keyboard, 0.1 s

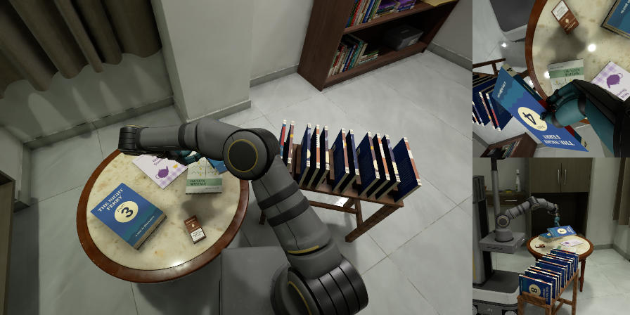R -105 552 442, 82 17 54, -15 98 -9, 6, tips 13 29 104, 20 47 106, 4 47 105. Base. Camera 1235, 0 80 60, 100 0 0

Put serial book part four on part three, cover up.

> x6 B -3 23 3.1
